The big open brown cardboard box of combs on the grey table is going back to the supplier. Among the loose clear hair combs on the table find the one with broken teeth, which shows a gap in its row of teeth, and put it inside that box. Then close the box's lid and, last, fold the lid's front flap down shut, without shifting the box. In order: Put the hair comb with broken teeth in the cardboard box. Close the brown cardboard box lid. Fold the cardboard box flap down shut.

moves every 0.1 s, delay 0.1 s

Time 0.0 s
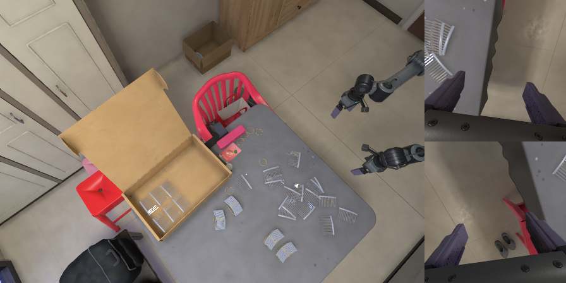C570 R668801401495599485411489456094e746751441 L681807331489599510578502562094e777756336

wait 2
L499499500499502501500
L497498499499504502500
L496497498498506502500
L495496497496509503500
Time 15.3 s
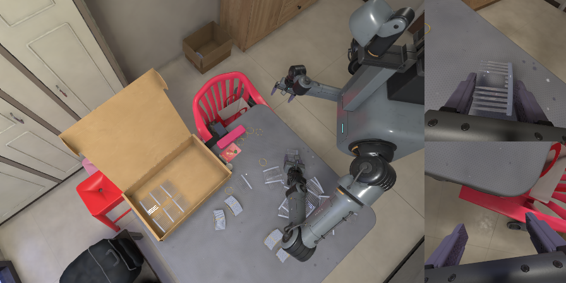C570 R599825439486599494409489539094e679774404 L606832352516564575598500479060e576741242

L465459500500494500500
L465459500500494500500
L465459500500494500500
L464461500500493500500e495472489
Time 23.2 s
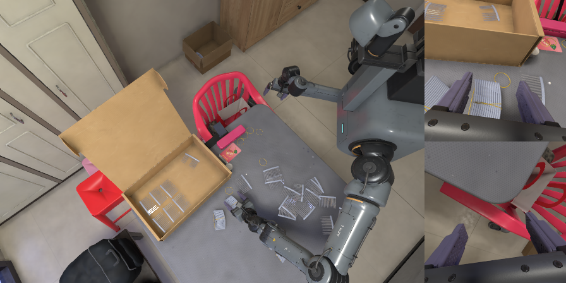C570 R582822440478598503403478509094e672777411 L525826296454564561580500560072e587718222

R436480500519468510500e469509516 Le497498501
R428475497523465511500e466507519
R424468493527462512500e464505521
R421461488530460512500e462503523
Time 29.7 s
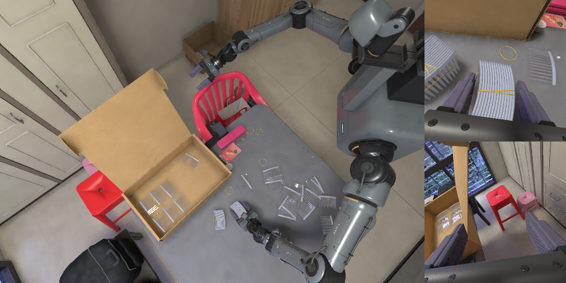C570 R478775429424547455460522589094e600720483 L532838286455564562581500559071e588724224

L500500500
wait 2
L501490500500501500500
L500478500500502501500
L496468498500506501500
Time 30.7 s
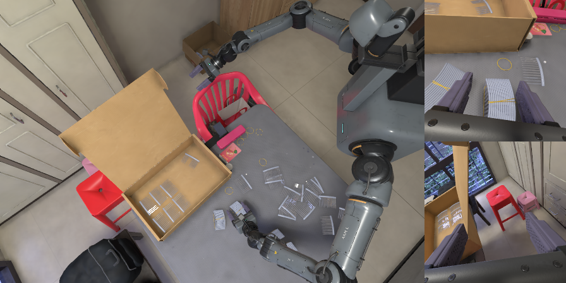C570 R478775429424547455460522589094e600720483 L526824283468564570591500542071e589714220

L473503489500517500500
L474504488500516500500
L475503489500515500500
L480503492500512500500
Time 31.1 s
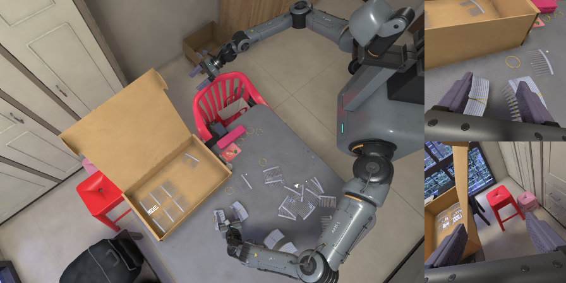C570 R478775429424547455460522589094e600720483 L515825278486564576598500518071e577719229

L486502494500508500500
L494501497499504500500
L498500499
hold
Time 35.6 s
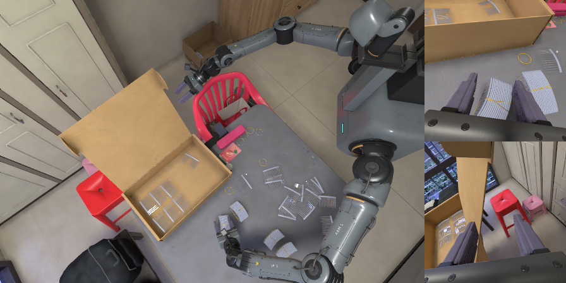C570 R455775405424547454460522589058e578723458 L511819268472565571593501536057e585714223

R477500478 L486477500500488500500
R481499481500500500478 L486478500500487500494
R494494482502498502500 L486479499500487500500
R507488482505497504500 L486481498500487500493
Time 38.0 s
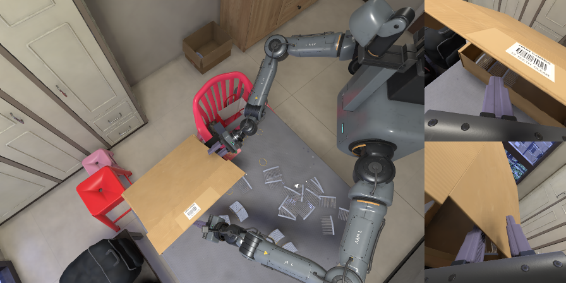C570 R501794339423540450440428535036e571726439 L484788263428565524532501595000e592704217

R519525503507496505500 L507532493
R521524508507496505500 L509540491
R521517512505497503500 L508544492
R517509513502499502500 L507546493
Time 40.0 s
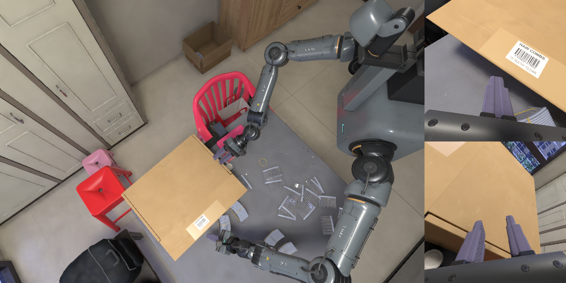C570 R504807336428551453433431528036e572731433 L498819251427564524532501595000e590713219

R486505488500503491500 L498477529
R491503492500502494500 L492495539
R495501498 L490503538
R499500500500500499500 L493503526
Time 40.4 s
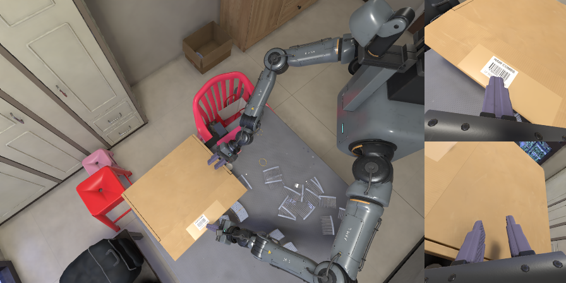C570 R500809333431557456428437530036e571732428 L495814266427564524532501595000e589713220

L497502512
R500500499
hold
hold
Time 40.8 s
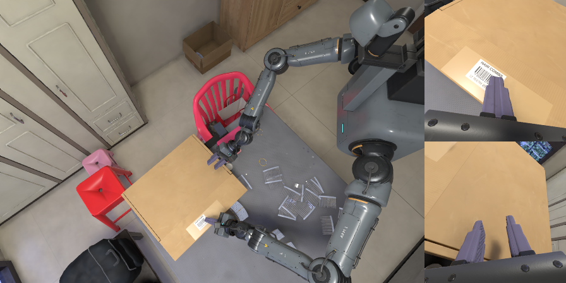C570 R500809332432558456428438530036e571732428 L495814269427564524532501595000e587714221

R500504499 L499511499501500500500
R500507498 L497522500
R501509498 L494529505e484517514
R500508499501500500500 L490530510e480519518
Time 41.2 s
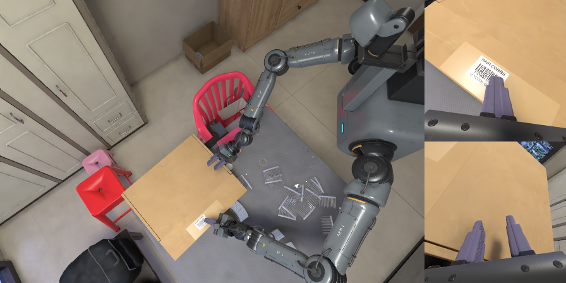C570 R500811332432558456428438530036e571732427 L494821269428564525532500595000e585717223

R500505500 L485527516
L482522519
L481514520
L484508518
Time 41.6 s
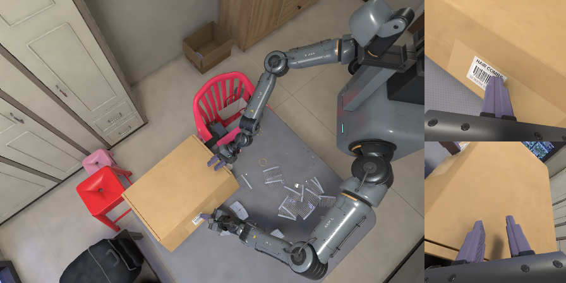C570 R500812332432558456428438530036e572733426 L486832277428564525532500595000e575727234

L489503512
L494501506
L497500503
L498500502
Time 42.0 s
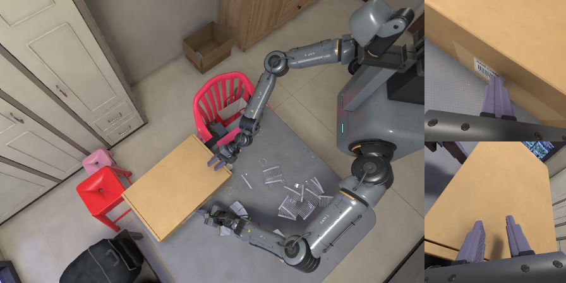C570 R500812332432558456428438530036e572733426 L483833280428564525532500595000e573729237

hold
hold
L503493497
R500500500 L508485492500501500510
R500493500 L513475486500500500509
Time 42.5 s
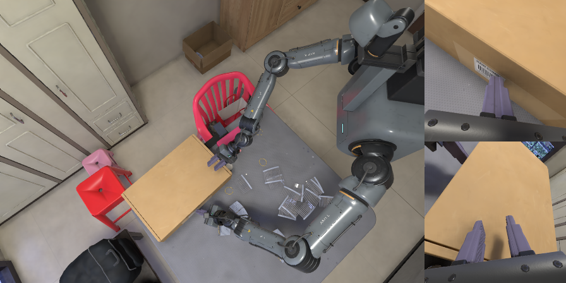C570 R500812332432558456428438530036e571733426 L484831280427564525532500595000e574726234

R502484502500500500509 L518469484500500500529
R507475506 L519464486
R511469512500500500520 L519463490500500500540
R515467515 L519463492501500500540
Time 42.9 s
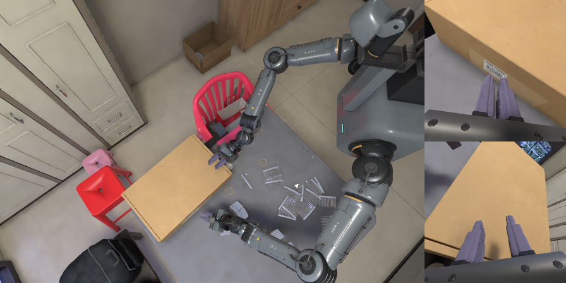C570 R502804333432558456428438530041e570728433 L491817273427564525532500595008e585715223

R517470516500500500512 L518466493501500500540
R514478512 L514473494500500500540
R509486508 L509481496500501500527
R503492504 L504490498
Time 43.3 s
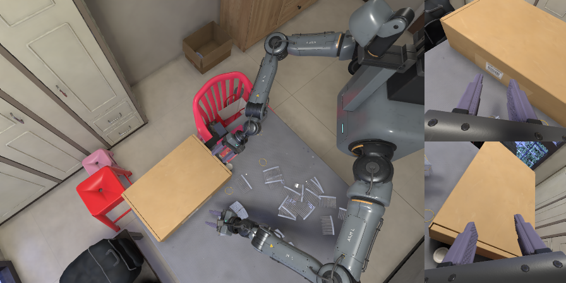C570 R509793339432558456428438530060e571722443 L498803271427564525532500595050e594708217

R501497501 L501497499500500500500
hold
L500501500
hold
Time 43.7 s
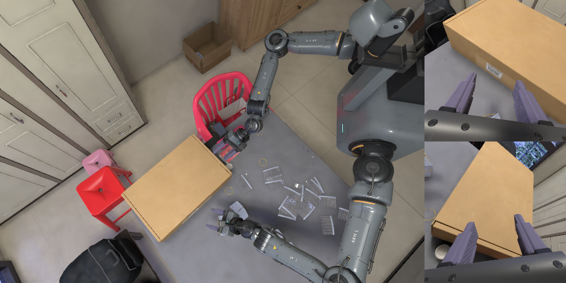C570 R509791340432558456428438530060e571722443 L499802270427564525533500595060e595707217

hold
hold
hold
hold
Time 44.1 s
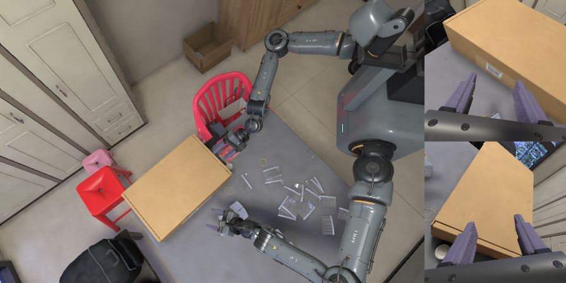C570 R509791340432558456428438530060e571722443 L499802270427564525533500595060e595707217

hold
hold
hold
hold
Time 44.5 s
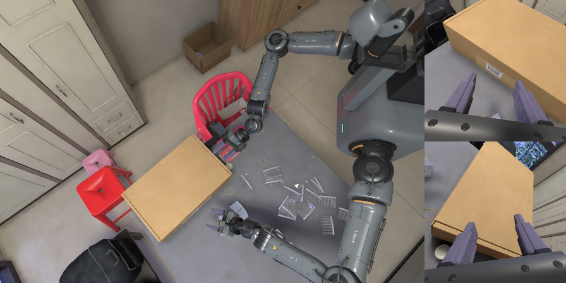C570 R509791340432558456428438530060e571722443 L499802270427564525533500595060e595707217

done
